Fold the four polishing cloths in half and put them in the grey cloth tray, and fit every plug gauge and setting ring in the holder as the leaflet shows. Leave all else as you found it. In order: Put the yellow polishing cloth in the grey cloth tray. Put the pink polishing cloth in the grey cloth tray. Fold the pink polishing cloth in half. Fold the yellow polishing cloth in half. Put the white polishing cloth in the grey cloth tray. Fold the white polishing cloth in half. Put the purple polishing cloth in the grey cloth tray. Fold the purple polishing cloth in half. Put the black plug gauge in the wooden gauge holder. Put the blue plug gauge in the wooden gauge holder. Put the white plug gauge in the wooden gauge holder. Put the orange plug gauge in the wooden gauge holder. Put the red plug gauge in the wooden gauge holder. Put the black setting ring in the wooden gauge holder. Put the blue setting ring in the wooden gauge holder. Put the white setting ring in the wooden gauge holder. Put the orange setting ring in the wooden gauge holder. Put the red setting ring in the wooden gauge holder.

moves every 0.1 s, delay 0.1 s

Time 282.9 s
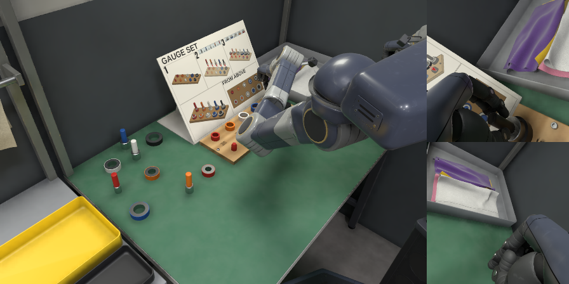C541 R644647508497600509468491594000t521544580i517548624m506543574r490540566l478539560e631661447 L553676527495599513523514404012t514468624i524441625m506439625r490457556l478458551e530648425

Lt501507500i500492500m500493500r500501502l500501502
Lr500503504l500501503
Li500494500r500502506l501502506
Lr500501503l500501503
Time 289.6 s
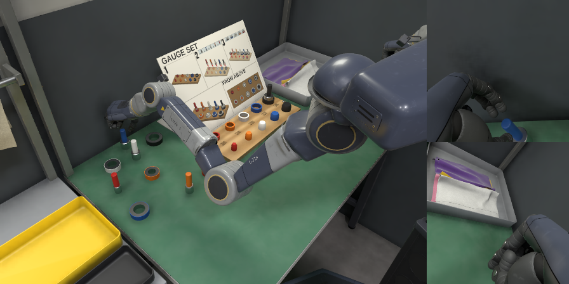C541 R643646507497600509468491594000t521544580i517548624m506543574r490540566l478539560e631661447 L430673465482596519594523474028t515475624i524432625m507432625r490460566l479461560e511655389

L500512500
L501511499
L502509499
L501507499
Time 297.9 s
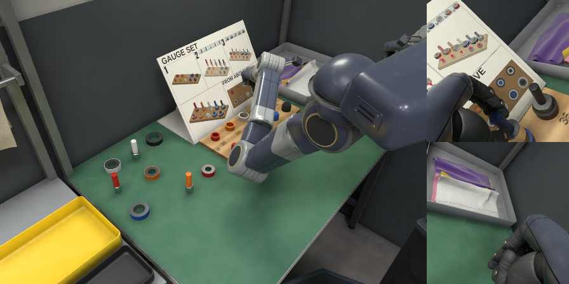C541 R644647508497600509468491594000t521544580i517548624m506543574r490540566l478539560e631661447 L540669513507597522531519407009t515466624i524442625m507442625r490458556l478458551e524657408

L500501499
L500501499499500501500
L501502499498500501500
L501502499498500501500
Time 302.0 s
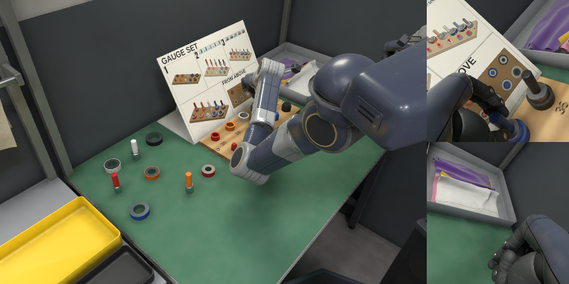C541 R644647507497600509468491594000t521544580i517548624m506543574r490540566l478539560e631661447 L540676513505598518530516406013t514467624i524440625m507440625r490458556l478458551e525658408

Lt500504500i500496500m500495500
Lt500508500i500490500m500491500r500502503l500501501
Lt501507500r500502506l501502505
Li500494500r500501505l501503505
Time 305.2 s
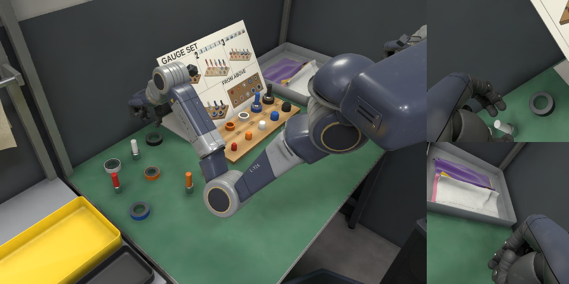C541 R643646507497600509468491594000t521544580i517548624m506543574r490540566l478539560e631661447 L449658453496600505579506438031t515476624i524430625m507430625r490459565l478461559e508654382

L468515496499492502500e493494501
L483523498499496501500
L494524499500498501500
L500520500
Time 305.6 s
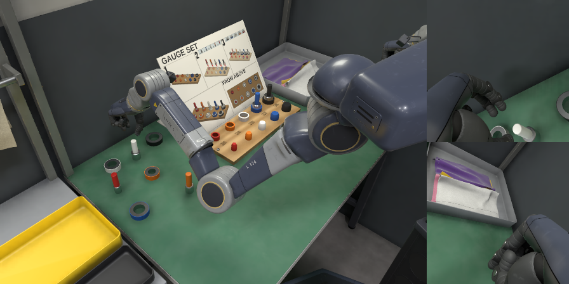C541 R643646507497600509468491594000t521544580i517548624m506543574r490540566l478539560e631661447 L439667452495600504583506445031t515476624i524430625m507430625r490459565l478461559e507654382

L501516500
L502513500
L502512500
L501512499
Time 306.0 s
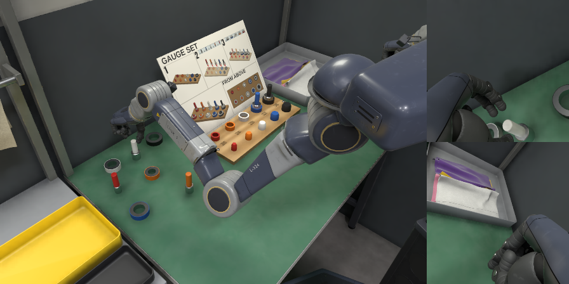C541 R643646507497600509468491594000t521544580i517548624m506543574r490540566l478539560e631661447 L440672452494600504583507445031t515476624i524430625m507430625r490459565l478461559e510656381

L501512499
L501511499
L502510500
L501509500
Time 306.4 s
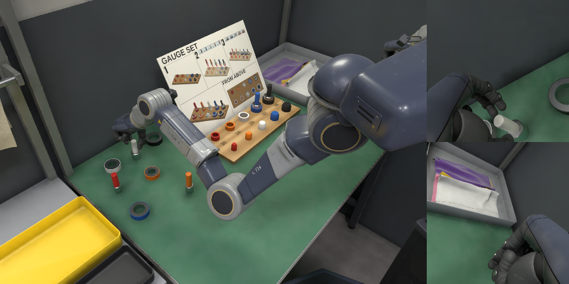C541 R643646507497600509468491594000t521544580i517548624m506543574r490540566l478539560e631661447 L440678452494600504583507445031t515476624i524430625m507430625r490459565l478461559e512658381

L501507499
L501505499
hold
hold
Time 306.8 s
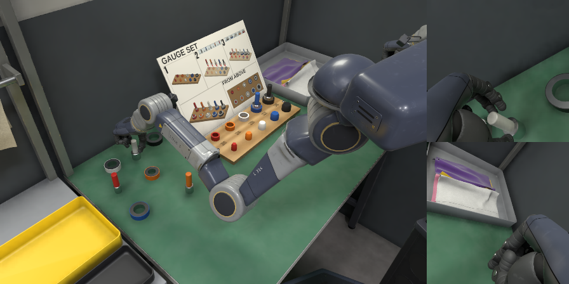C541 R643646507497600509468491594000t521544580i517548624m506543574r490540566l478539560e631661447 L440681452494600504583507445031t515476624i524430625m507430625r490459565l478461559e513659381

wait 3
L502498500
hold
hold
Lm500501500
Lt500496500i500504500m500505500
hold
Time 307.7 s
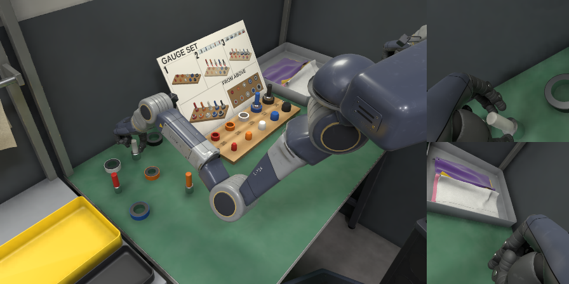C541 R643646507497600509468491594000t521544580i517548624m506543574r490540566l478539560e631661447 L440681452494600504583507445031t515476624i524430625m507431625r490459565l478461559e513659381

Lt500496500i500504500m500505500
Lt500496500i500504500m500505500
Li500504500m500505500
Lt500497500i500504500m500505500
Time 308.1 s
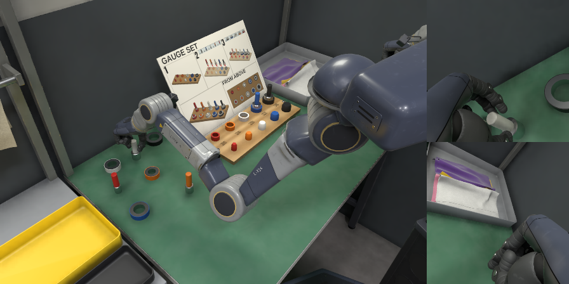C541 R643646507497600509468491594000t521544580i517548624m506543574r490540566l478539560e631661447 L440681452494600504583507445021t515472624i524434625m507436625r490459565l478461559e513659381

Lt500497500i500504500m500505500
Lt500496500i500504500m500503500
Lt500496500i500504500m500500499
Lt500501500i500504500
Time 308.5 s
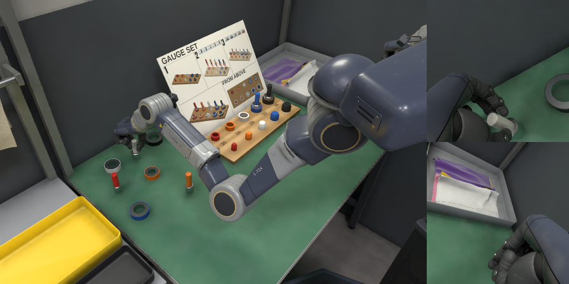C541 R643646507497600509468491594000t521544580i517548624m506543574r490540566l478539560e631661447 L440681452494600504583507445013t515468624i524440625m507441626r490459565l478461559e513659381

Li500505500
Lt500496499i499501499m499504499
Lt501489497i499503498m499506498r500500498l501500498
Lt501488497r500500497
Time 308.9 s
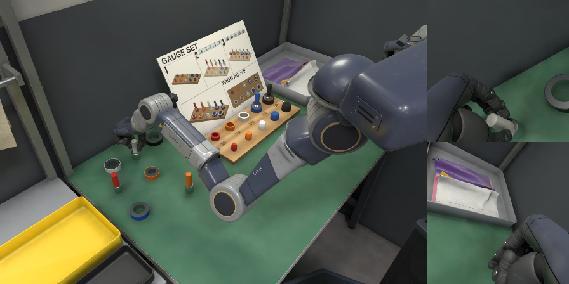C541 R643646507497600509468491594000t521544580i517548624m506543574r490540566l478539560e631661447 L440681452494600504583507445011t515468624i524443625m506441625r490459565l478461559e513659381

Li499504498l501499497
Lt500491498i499504499r500500497
Lm500505498r500500497l501500498
Ll500500498
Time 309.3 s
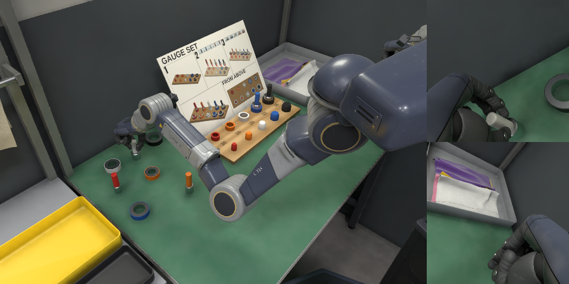C541 R643646507497600509468491594000t521544580i517548624m506543574r490540566l478539560e631661447 L440681452494600504583507445010t515466624i524442625m506441625r490459562l479460556e513659381

Lr500500497l500500498
L501495499
L502489499t500491497m500506498r500499497l500499498
L502479499t500490497l500499498
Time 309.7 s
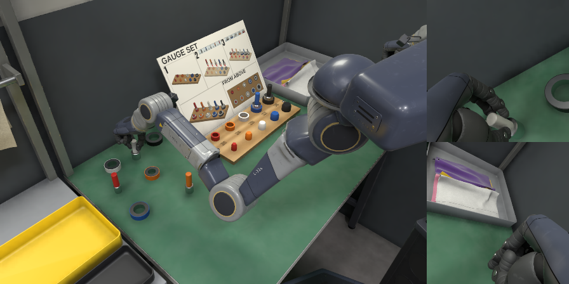C541 R643646507497600509468491594000t521544580i517548624m506543574r490540566l478539560e631661447 L440680452495600504583507445010t515466624i524442625m506441625r490459559l479460554e513659381

L502470499i499505498l500499498
L505462498500501500500t500489496m500507497r499499498l500499498e485488501
L511458498500502500500t500487496
L521464498500503500500r499499499
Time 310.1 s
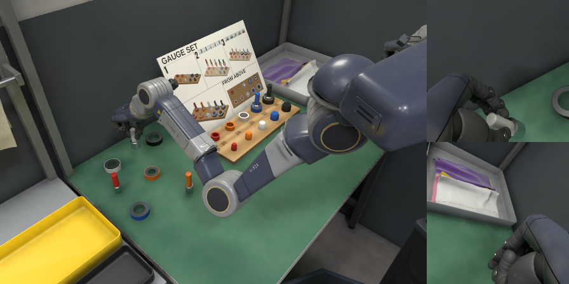C541 R643646507497600509468491594000t521544580i517548624m506543574r490540566l478539560e631661447 L442665451494600504583507444009t515466624i524443625m507442625r490458556l478458551e508655381

L533476498500506500500m499508496r500499500
L542488498500508500500
L546494498500509500500
L547497499499509499500
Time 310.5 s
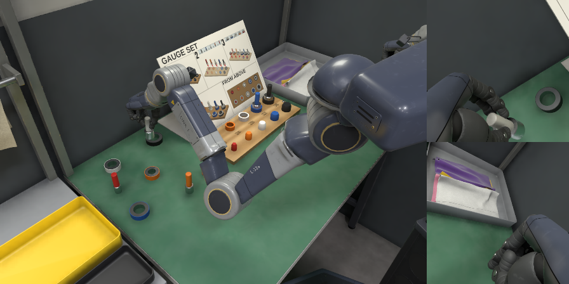C541 R643646507497600509468491594000t521544580i517548624m506543574r490540566l478539560e631661447 L456658451494600505577507437009t515466624i524443625m506442625r490457556l478458551e510657381

L546498500499509499500e514510495
L545499504500509500500e513509497
L544500508500508500500e512508501
L542500516500508499500e508505506
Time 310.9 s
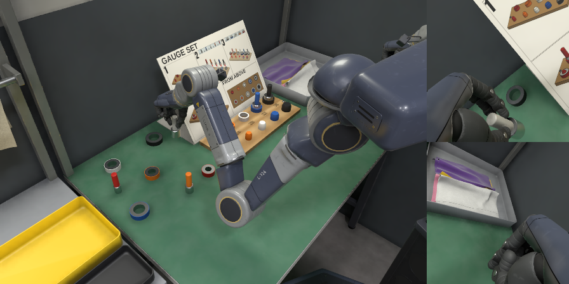C541 R643646507497600509468491594000t521544580i517548624m506543574r490540566l478539560e631661447 L478658452495600505567508426009t515466624i524443625m506442625r490457556l478458551e518663379

L539500522500507499500e503501510
L536501526500506500500e500499513
L534501529500506500500e498497516
L533501531500506500500e497495518
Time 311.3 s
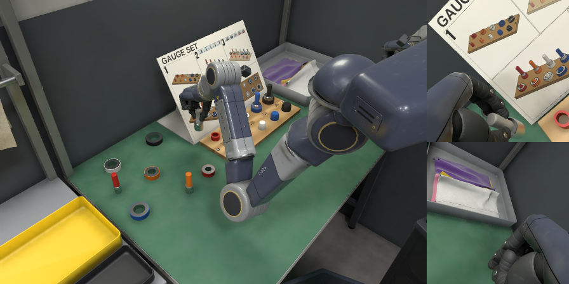C541 R643646507497600509468491594000t521544580i517548624m506543574r490540566l478539560e631661447 L493658464496600505560507420009t515466624i524443625m506442625r490457556l478458551e519663384

L533501530500506500500
L533501530500505500500
L533500530500505500500
L533500530501506500500
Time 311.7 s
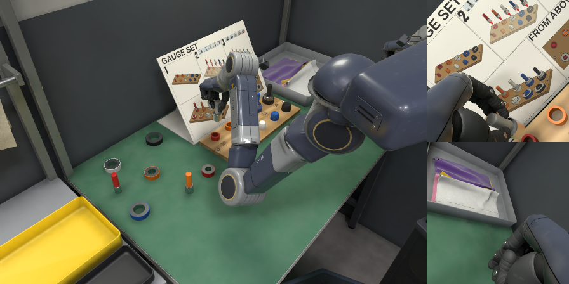C541 R643646507497600509468491594000t521544580i517548624m506543574r490540566l478539560e631661447 L508659478496600505553506415009t515466624i524443625m506442625r490457556l478458551e518660393

L533501530501506500500
L532504530500505500500e499491522
L530506530500505500500
L526512526
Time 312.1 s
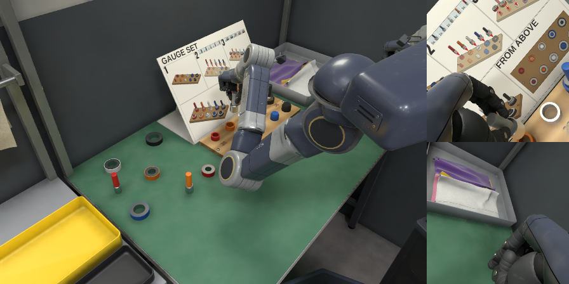C541 R644646507497600509468491594000t521544580i517548624m506543574r490540566l478539560e631661447 L520661490496600505547506412009t515466624i524443625m506442625r490457556l478458551e519658401

L519519520501502500500
L512519514
L508515509
L505509505
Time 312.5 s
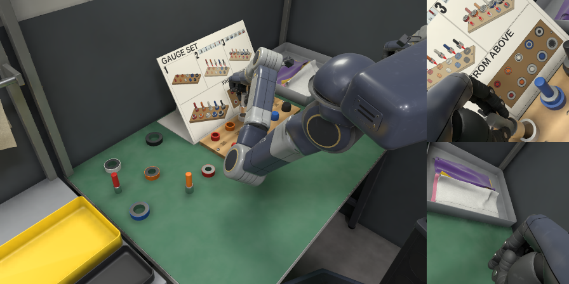C541 R644647507497600509468491594000t521544580i517548624m506543574r490540566l478539560e631661447 L528669499496600506544507410009t515466624i524443625m506442625r490457556l478458551e522657405

hold
hold
hold
Lt499487496i499504499m500508496
hold
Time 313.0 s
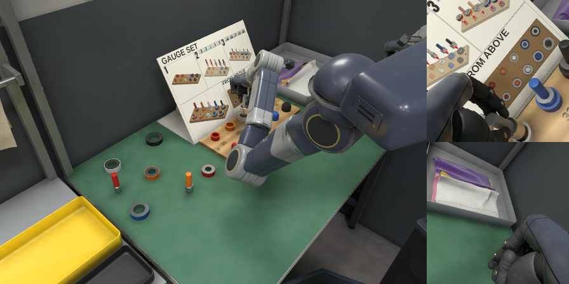C541 R644646507497600509468491594000t521544580i517548624m506543574r490540566l478539560e631661447 L528670499496600506544507411009t515466624i524443625m506442625r490457556l478458551e522658405

L499499499
hold
hold
hold
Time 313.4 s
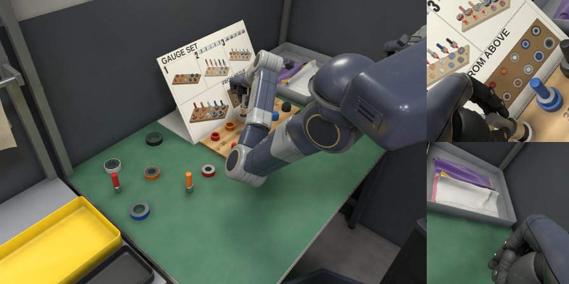C541 R644647507497600509468491594000t521544580i517548624m506543574r490540566l478539560e631661447 L528670499497600506544507411009t515466624i524443625m507442625r490457556l478458551e522658405

L501500499
L501502499
L501503499
L500503499
L500503499
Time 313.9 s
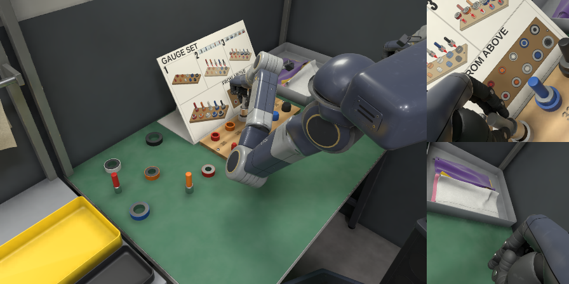C541 R644647507497600509468491594000t521544580i517548624m506543574r490540566l478539560e631661447 L528672499496600506544507410009t515466624i524443625m507442625r490457556l478458551e523658405

L500503499
L501503499
L501502499
L500502499
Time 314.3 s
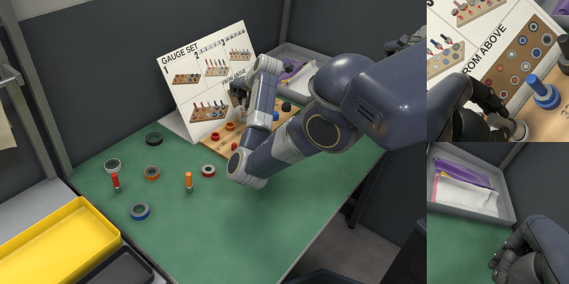C541 R644647507497600509468491594000t521544580i517548624m506543574r490540566l478539560e631661447 L528674499496600506544507411009t515466624i524443625m507442625r490457556l478458551e523659404

L500502499
L500502499
L501502499
L501503499
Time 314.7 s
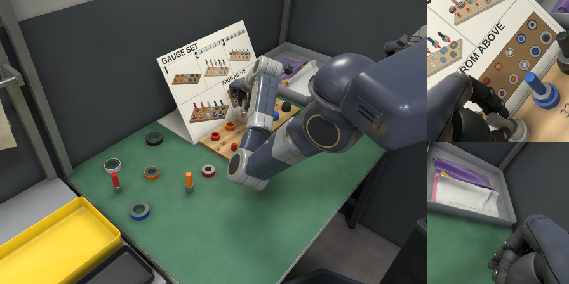C541 R644647507497600509468491594000t521544580i517548624m506543574r490540566l478539560e631661447 L528675499497600506544507411009t515466624i524443625m507442625r490457556l478458551e524659403

L500503499
L500502499
L500502499i500503499m499509495
L501502499
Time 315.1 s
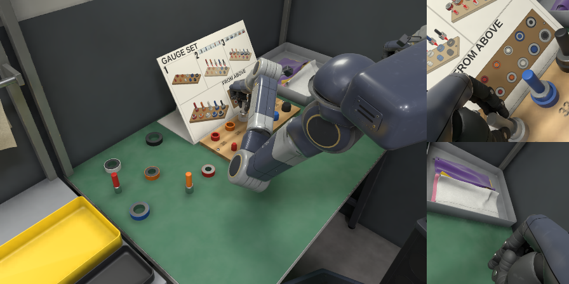C541 R644647507497600509468491594000t521544580i517548624m506543574r490540566l478539560e631661447 L528677499497600506544507410009t515466624i524443625m506442625r490457556l478458551e524660403

L500502499
L500502499
hold
hold
